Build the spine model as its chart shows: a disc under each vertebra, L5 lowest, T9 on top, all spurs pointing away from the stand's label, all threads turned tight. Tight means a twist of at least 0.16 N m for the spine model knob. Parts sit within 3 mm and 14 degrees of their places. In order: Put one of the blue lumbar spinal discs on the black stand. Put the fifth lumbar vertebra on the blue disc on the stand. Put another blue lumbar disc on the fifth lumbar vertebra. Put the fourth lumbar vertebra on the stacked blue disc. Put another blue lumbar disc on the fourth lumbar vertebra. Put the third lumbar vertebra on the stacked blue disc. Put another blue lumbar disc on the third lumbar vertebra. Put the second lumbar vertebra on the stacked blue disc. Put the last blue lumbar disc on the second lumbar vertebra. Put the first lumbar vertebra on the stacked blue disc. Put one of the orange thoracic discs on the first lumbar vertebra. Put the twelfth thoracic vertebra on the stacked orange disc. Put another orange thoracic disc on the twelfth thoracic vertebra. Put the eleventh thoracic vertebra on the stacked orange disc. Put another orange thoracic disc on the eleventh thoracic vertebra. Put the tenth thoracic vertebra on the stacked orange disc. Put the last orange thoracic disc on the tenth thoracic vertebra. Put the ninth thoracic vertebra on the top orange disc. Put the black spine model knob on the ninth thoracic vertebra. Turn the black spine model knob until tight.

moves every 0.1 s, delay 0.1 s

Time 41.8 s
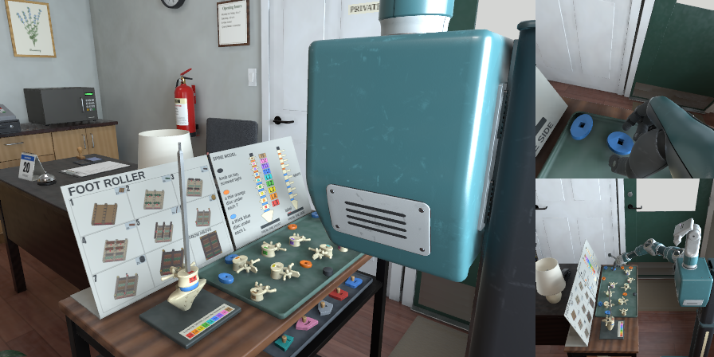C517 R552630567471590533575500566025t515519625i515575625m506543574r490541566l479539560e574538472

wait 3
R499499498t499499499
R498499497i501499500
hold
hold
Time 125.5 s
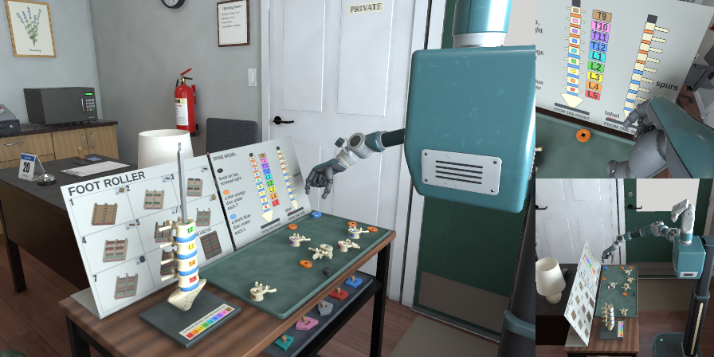C517 R539608569468589468429500571035t515512625i515581625m506543574r490540566l479539559e628537514

R523519532501516499500
R516513522501511500500
R510508513501507500500
R505503505501504500500
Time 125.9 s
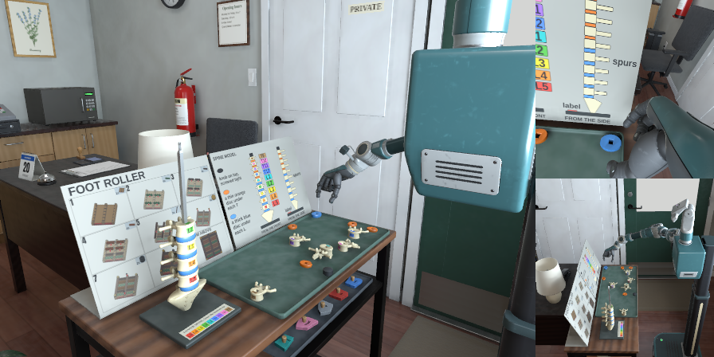C517 R548616582463590475445500583035t515512625i515581625m506543574r490540566l479539559e627541513

hold
hold
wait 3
R499498498
hold
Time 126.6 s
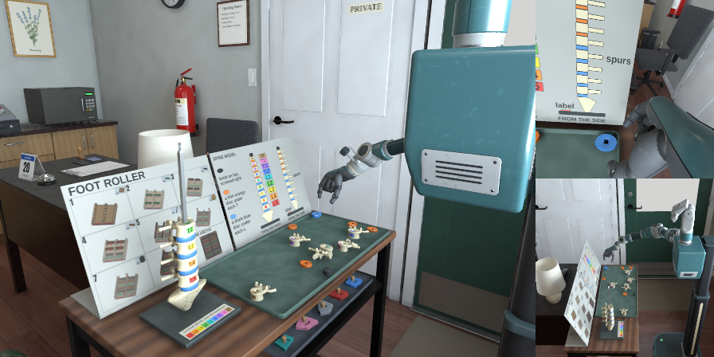C517 R549616583463590477447500585035t515512625i515581625m506543574r490540566l479539559e626541513

hold
hold
R497503491t500504500i500495500
R494508485
R492515480t500505500i500495500
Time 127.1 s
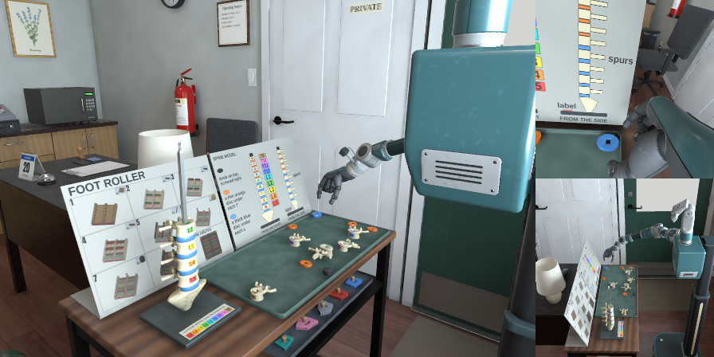C517 R548617581463590477446500584033t515513625i515579625m506543574r490540566l479539559e627541513

R492519481500501500500t500504500
R494521487i500496500e493508499
R498517494i500499500e491509500
R500511498e494508498
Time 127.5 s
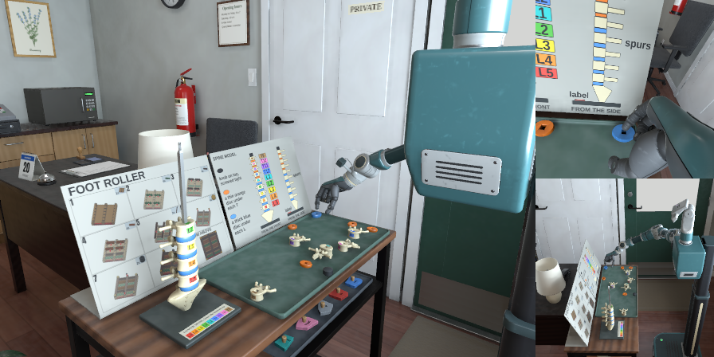C517 R545625575463590477447500585026t515518625i515574625m506543574r490540566l479539559e626543512

R501506497i500502500e496507499
R502502497e499504498
R504500495e502502499
R506499492e506499499
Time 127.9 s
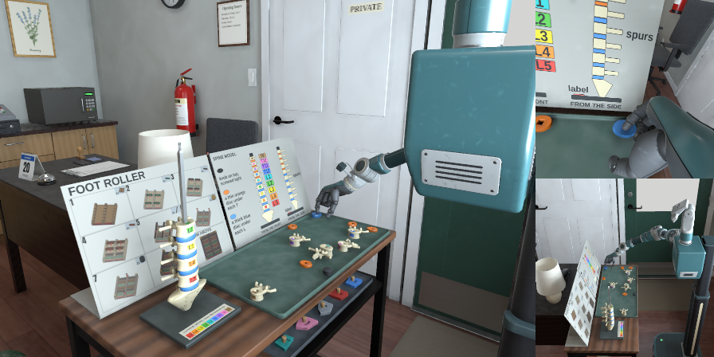C517 R545628575462590477447500585026t515518625i515575625m506543574r490540566l479539559e625545512

R508499491e509497499
R508499491e509497498
R507498491e508498498
R504497494
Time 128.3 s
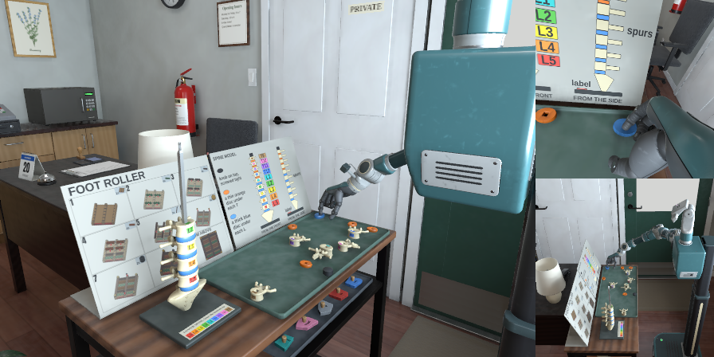C517 R548628572463590477447500585026t515518625i515576625m506543574r490540566l479539559e629543511

R501495496
R500490498
R501483500
R505476508
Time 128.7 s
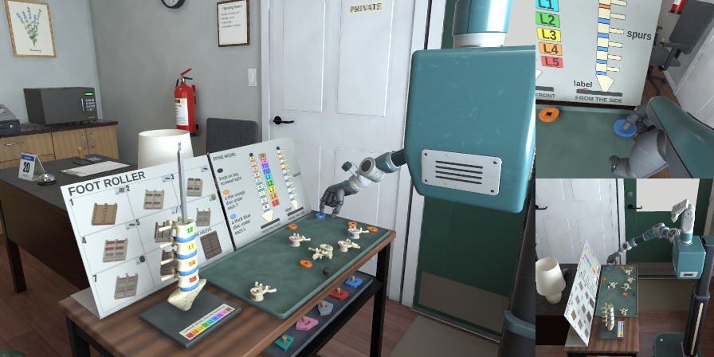C517 R549625571462590477447500585026t515518625i515576625m506543574r490540566l479539559e631540511

R509474515
R511478518
R509486514
R505493507
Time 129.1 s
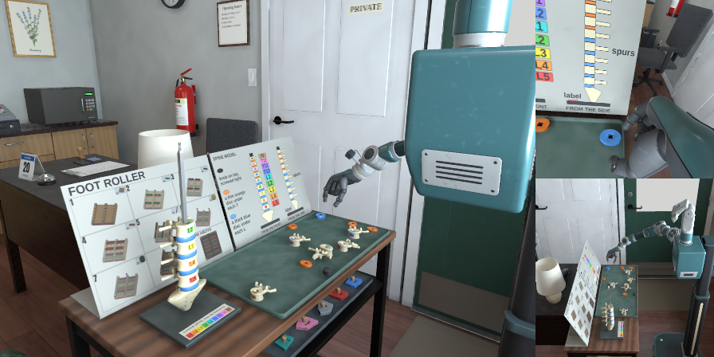C517 R553617577463590477447500585026t515518625i515576625m506543574r490540566l479539559e633538512

R501497501
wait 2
R494503498500501500500
R487508497
R480514496500502500500
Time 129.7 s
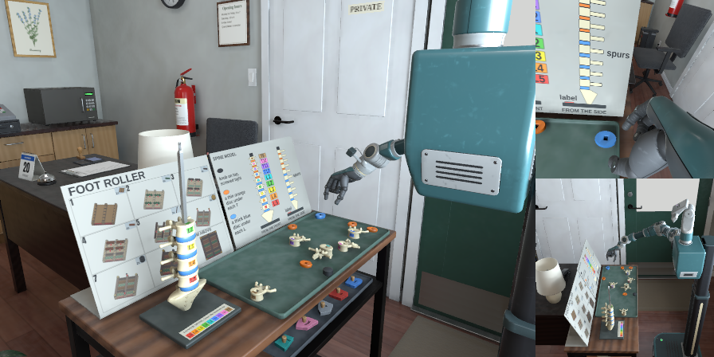C517 R553616579462590477448500585026t515518625i515576625m506543574r490540566l479539559e632538512

R478518496500503500500
R483521496
R491521497
R498518498501501499500
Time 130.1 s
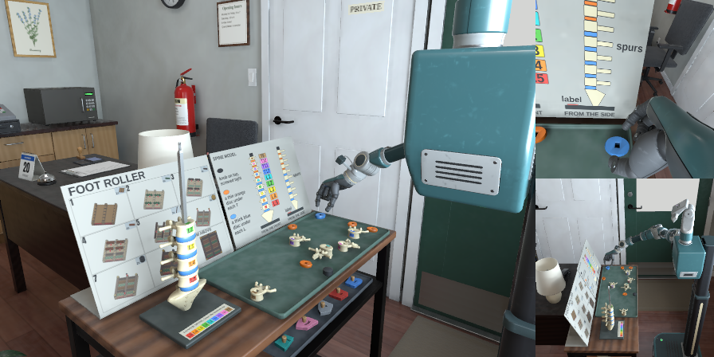C517 R545624578462590478450500587026t515518625i515576625m506543574r490540566l479539559e625544513

R500512498
R500506499
hold
hold
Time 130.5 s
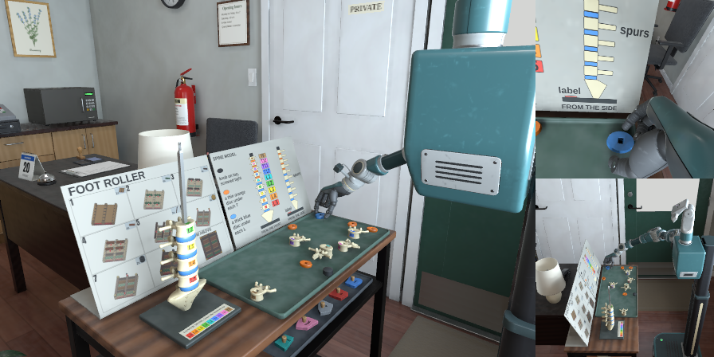C517 R544630578462590478451500587026t515518625i515576625m506543574r490540566l479539559e622548512

hold
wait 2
R500498498t500506500i500495500
hold
Rt500506500
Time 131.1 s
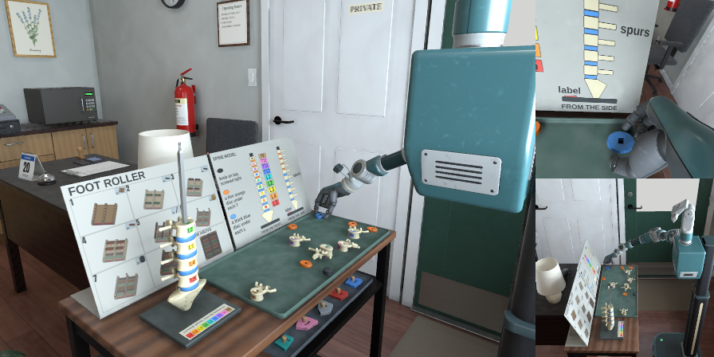C517 R544630578462590479451500587023t515520625i515573625m506543574r490540566l479539559e622548512

Rt500506500i500495500
Rt500505500
Rt500505500i500495500
Rt500504499i500497499
Rt500508497i501492498m500500498r500500498l500500499
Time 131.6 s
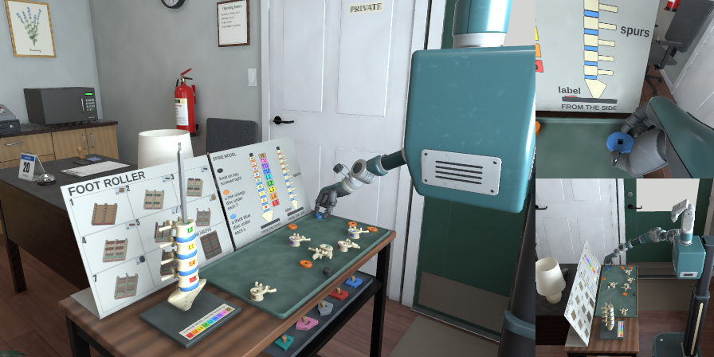C517 R544630578462590479451500587016t516526625i515570626m506543574r490540566l479539559e622548512

Rt500513496i501488497m500500497r500500497l500500497
Rm500500497
R500495498t501512497m500500497r500500497
R500488498i502488497m500500497r500500497l501501498
